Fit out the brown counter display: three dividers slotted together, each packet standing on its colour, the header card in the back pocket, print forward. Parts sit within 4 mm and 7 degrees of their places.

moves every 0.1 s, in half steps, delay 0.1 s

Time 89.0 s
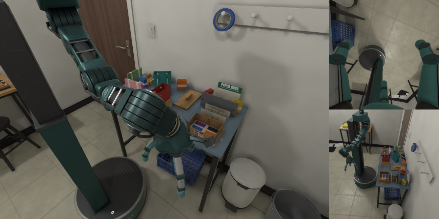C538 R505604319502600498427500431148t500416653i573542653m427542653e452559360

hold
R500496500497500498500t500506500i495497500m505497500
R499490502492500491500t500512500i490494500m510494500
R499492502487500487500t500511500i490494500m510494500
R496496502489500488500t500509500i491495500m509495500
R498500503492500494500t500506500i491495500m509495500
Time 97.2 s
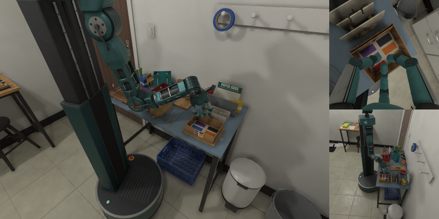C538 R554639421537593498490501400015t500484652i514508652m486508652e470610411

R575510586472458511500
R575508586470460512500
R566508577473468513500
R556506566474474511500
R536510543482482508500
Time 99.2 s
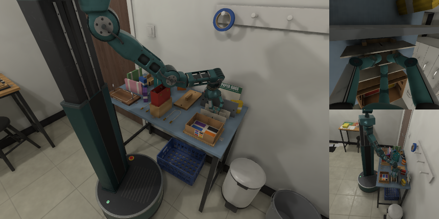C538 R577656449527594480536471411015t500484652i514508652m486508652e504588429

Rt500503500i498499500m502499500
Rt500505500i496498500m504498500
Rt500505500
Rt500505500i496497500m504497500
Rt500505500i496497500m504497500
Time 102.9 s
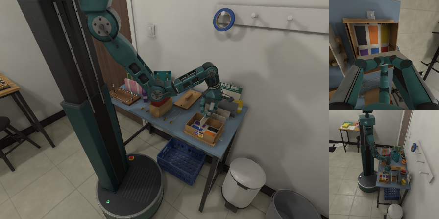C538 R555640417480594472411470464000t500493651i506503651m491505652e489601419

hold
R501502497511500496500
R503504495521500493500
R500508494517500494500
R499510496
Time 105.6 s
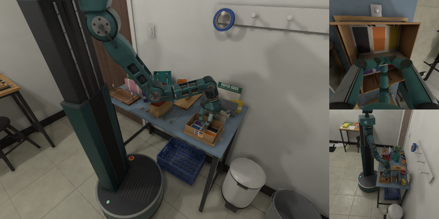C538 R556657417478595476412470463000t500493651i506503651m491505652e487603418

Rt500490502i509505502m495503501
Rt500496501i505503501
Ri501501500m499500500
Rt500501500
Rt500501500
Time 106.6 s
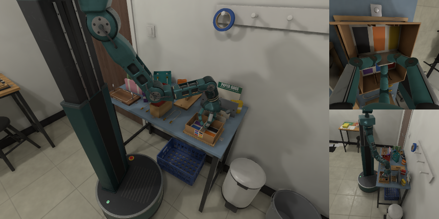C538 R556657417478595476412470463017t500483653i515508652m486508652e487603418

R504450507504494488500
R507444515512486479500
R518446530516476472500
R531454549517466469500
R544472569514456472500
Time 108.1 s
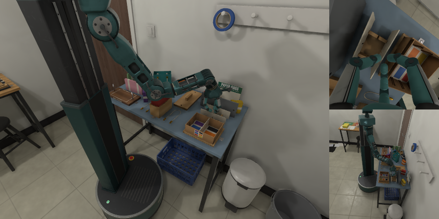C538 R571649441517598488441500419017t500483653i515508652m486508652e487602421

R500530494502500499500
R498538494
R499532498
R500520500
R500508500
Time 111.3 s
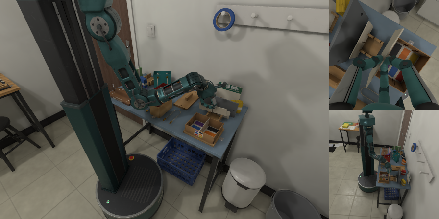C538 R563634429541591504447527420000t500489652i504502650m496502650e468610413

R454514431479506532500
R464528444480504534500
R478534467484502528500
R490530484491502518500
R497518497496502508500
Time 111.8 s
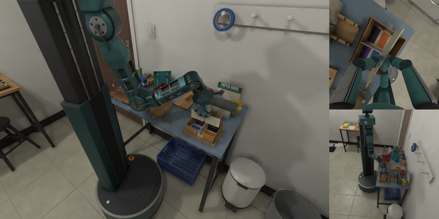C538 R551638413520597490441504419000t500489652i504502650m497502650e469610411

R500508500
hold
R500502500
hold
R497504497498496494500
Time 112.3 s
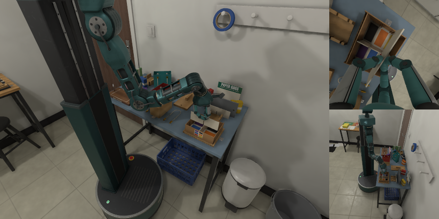C538 R551640412517598488441500420000t500489652i504502650m497502649e470610411

R496506495497494491500
R497510497
R498510501499498498500
R497510503
R497508503
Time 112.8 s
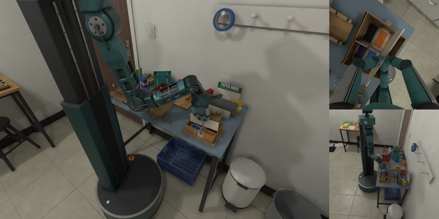C538 R550642412521597487443501418000t500489653i504502650m497502649e467611411

R497506503
R498506501
R500508500503500503500
R503512497504500505500
R505516496504500507500
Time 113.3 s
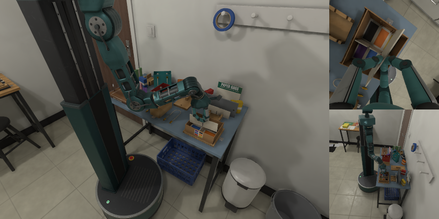C538 R550644412520597488443502418000t500488653i504502650m497502649e466611411

R505522496504500507500
R503526497
R500528500
R500528500
R500524500
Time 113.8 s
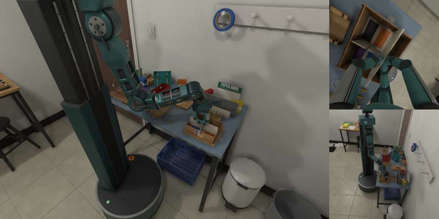C538 R550649412517598491443502418000t500488653i504502650m497502649e468610411

R500516500
hold
hold
hold
hold
Rt500524486
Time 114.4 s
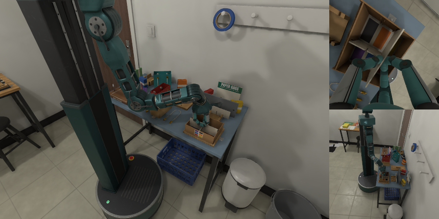C538 R550652412517598491443502418000t500488653i504502650m497502649e467611411

Rt500523486i478487481m521488482
Rt500511494i489493492m511494492
Rt500500499i500500501m500500501
R502498499t500499500i501501500m499501500
R502498499501500502500t500499500i501501500m499501500
R502492499504502507500t500499500i501501499m499501499
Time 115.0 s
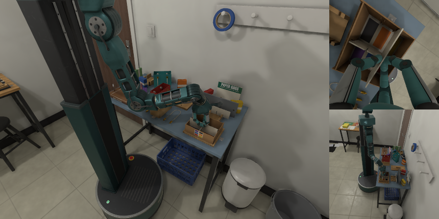C538 R550652412517598491443502418000t500486653i505503651m495503650e467611411

R502480499510504516500t500498499i502501499m498501499
R504472499511504521500t500497499i505503500m495503501
R504468501511504521500i505503501m494503502
R506476506510502516500t500500501i505503501m495503502
R511488513t500501500m496502501
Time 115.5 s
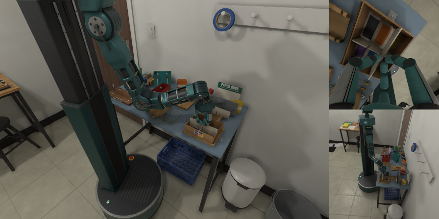C538 R551647412503600497441500419010t500483652i511506651m490506651e475608409

R510500516
R506506511499500498500m498501501
R501512504
R500520500501500502500
R500526500
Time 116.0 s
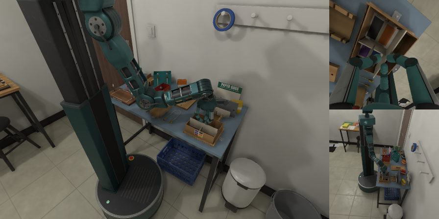C538 R552647414501600499441500419015t500484652i514508652m486508652e478607409

R502528499
R500530500
R500528500i501500501
R500520500
hold
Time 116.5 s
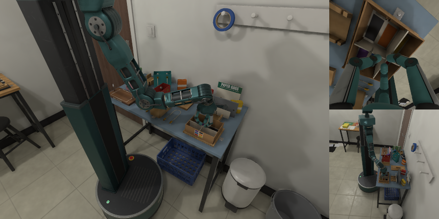C538 R552653414500600500441500419015t500484652i514508652m486508652e478607409

hold
R501498497499494498500
R505484496499486492500t500499501m499501501
R519474494499470484500
R531474492497454478500
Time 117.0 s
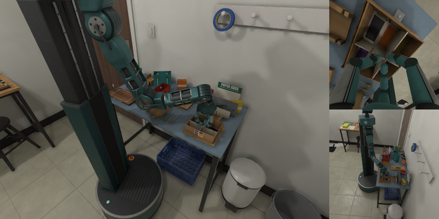C538 R553652414502600500444501417016t500484652i514508653m486508653e478607409

R541480490494444475500
R544490492490442476500
R546496493489442479500
R545498495485442482500
R543498496484442482500
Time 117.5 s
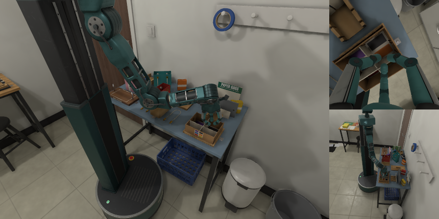C538 R563647412522597499488502401017t500483653i514508653m486508653e484604407

R537498498482440485500
R535498499480440485500
R536498501477442489500
R535498505476442491500
R534498508476440491500
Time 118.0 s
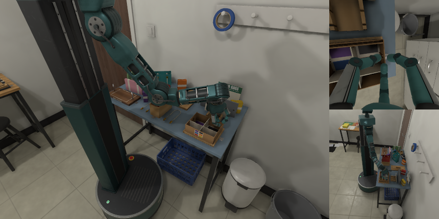C538 R573647411536593499538484409017t500483653i514508653m486508653e495598406

R532498508477440493500
R529496511475442496500
R528494514475442496500
R525494517475442496500
R523494518473442496500
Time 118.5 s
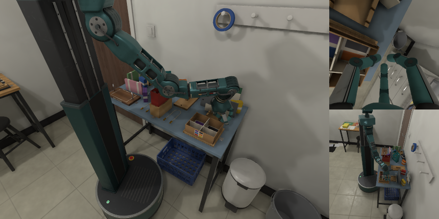C538 R582646414541591499576465445017t500483653i514508653m486508653e505589409

R520492523474442498500
R517492524474442498500
R515492525474442498500
R508494525474442498500
R507494527475440500500
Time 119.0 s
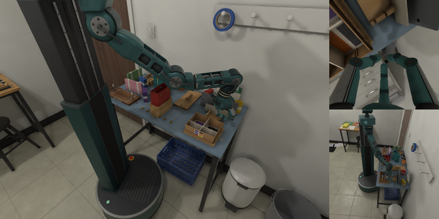C538 R586645419543590501590457498017t500483653i514508653m486508653e511583416

R504494526475442500500
R504494526475442500500
R501496527475442500500
R501496527475440500500
R498496526475442500500
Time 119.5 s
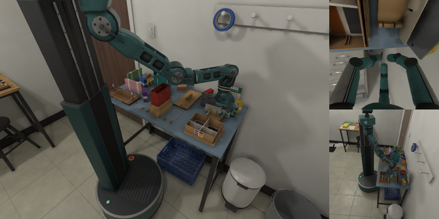C538 R588643426542590504576462552017t500483653i514508653m485508653e511582423

R498496526475442500500
R496498527475440500500
R498498526477440499500
R496500525477442499500
R496498525477442499500
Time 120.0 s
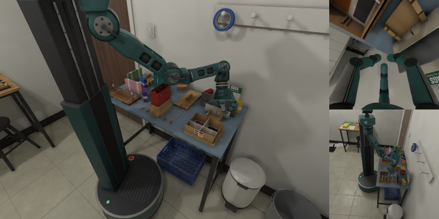C538 R587642433540592505538478590017t500483653i514508653m486508653e507586429

R494500525477440499500
R496500527478440499500
R496502525478440499500
R494502525478440499500
R494502525478440499500
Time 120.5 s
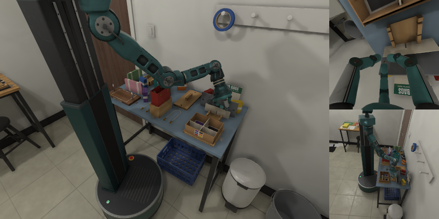C538 R586642439537593507486498599017t500483653i514508653m485508653e500591432

R494504525478440499500
R494506525478440499500
R494506525480440496500
R494506527480440496500
R492508526480440496500
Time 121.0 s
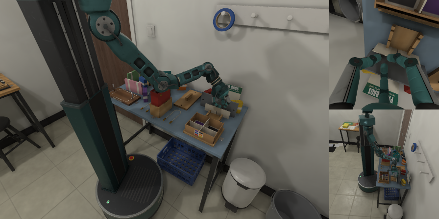C538 R585643446534594508438516577017t500483653i514508653m485508653e492597431

R492510528480440498500
R492512528482440498500
R494516525482442496500
R494518521484448495500
R496518514486460496500
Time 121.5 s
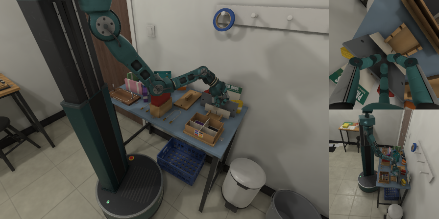C538 R583646453532594509409528531017t500483653i514508653m485508653e487601430

R498518507491474499500
hold
R500504500
hold
R500500500
R500502500
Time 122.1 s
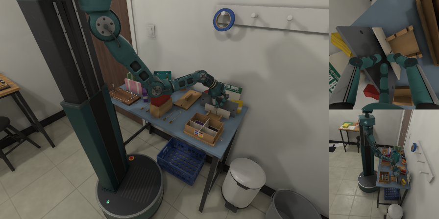C538 R582649455531595509405530510017t500483653i514508653m485508653e486602429

R500516500500498500500
R503530501
R502538499
R502532499501500497500
R500520500
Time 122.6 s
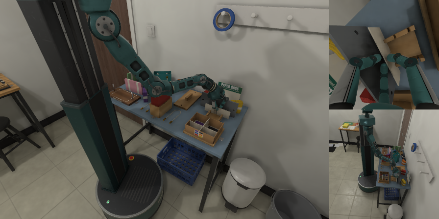C538 R583655455531595509405530509017t500483653i514508653m485508653e486602429

R498508501
hold
Rt500504500i497498500m503498500
Rt500506500i495497500m505497500
Rt500506500m505497500
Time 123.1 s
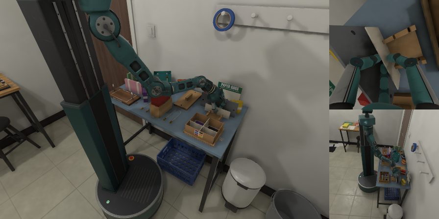C538 R582657455532594509405531510013t500485653i513508653m487508653e486602428

Rt500506499i495497499m506497499
Rt500506499i499499499m506497499
Rt500506499m506497499
Rt500505497i492496496m506497496
Rt500512492i481489488m516491488
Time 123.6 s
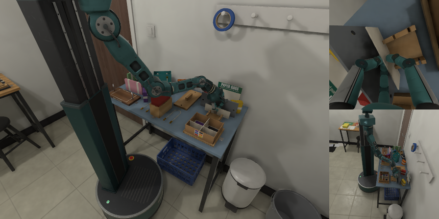C538 R582657455532594509405531510003t500492653i512507653m493504653e486602428

Rt500520486i472484479m525486479
Rt500521486i470483477m527485478
hold
hold
R501480502
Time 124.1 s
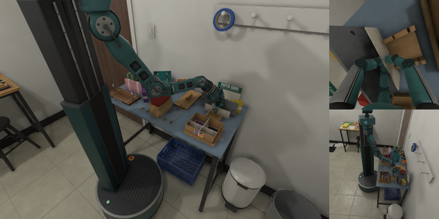C538 R582657455532594509405531510000t500494651i509505652m494503651e486602428

R500460500
R499444498
R492438490501500496500
R475436470501500489500
R457438447501502485500
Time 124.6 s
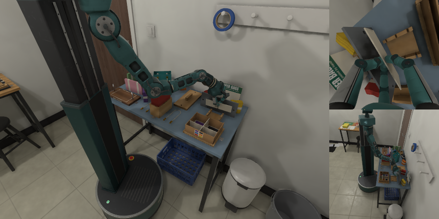C538 R582645454534594509406533510000t500494651i509505652m494503651e484603428

R444446428501502485500
R436458416499504490500
R431476409491504505500
R434490410483504518500
R444508422480504528500
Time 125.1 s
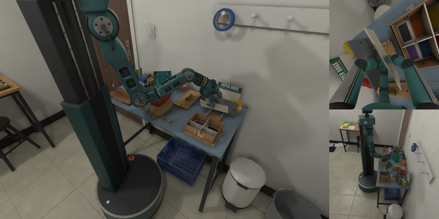C538 R566634434540592506409539511000t500494651i509505652m494503651e468610419

R456524437479504532500
R474530460484504527500
R488530483491502516500
R496520495496502508500
hold
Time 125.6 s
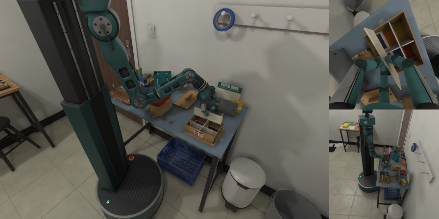C538 R558640422521598493403521509000t500494651i509505652m494503651e467610417

hold
R500500500
R500500500498500501500
R503504501491500497500
R503510503484502495500
R501514504486502496500
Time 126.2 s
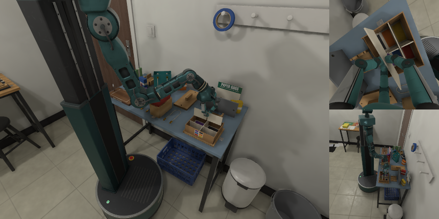C538 R558641422521597488403522509000t500494651i509505652m494503651e468610418

R499512503
R496510501
R494508502
R496506501
R499506503503500501500
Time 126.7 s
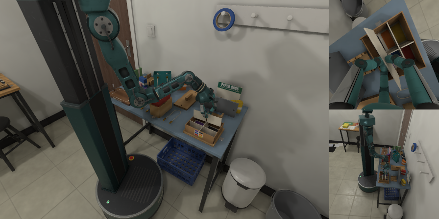C538 R557644423522596484403524509000t500494651i509505652m494503651e466611419

R500508500503500503500
R504510499504500505500
R505516496504500505500
R505520496504500507500
R501526497
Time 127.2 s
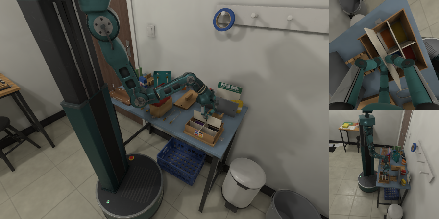C538 R558647423519597487403520510000t500494651i509505652m494503651e467611418

R502528499
R500528500
R500524500
R500516500
hold
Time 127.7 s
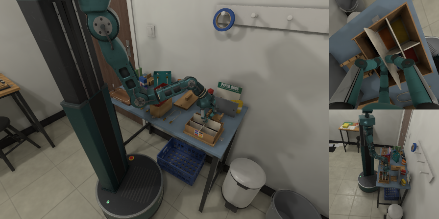C538 R558652423517598488402519510000t500494651i509505652m494503651e467610418

hold
Rt500515491i478487485m520488485
R500500500t500505497i492495496m507496496
Rt500499500i501500500m499500500
R502496499503500503500t500499500
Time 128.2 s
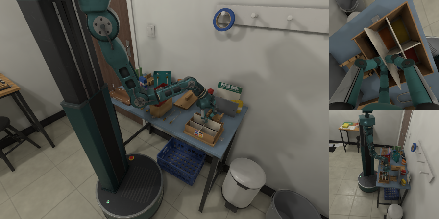C538 R558652423517598488402519510000t500493651i510506653m494504652e467610418

R501486497508500512500t500499500i501501500m499501500
R503474497513500519500t500498499i501501499m498501499
R503464497516500522500t500495500i503502499m495503500
R501466496516500522500t500494500i504502499m495503500
R494478489509500514500t500495501i503501500
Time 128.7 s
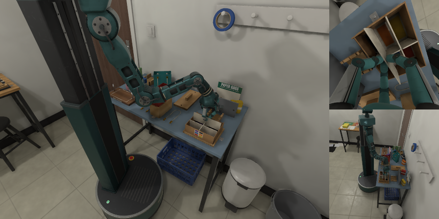C538 R558647422504600497401505511009t500488651i513508652m490506651e474609418

R489492485t500497501i500500501m497502501
R489504487
R496508493499500498500
R499516498
R500522500501500502500
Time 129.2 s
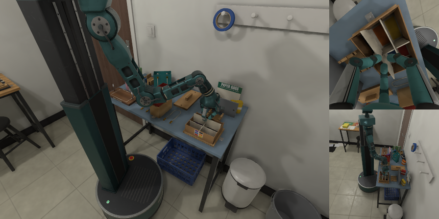C538 R556646420501600499401501511015t500484652i514508653m486508652e476608416

R500528500
R500530500t500499500
R500528500
R500524500
R500514500m499501501
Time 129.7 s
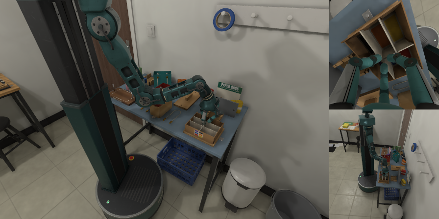C538 R557653420500600500401500511015t500484652i514508653m487508652e475608416

Rt500499501
hold
Ri502501501
R498508501m498501501
R499492503501500497500
R496472508501502491500t500496501i504503501m496503502
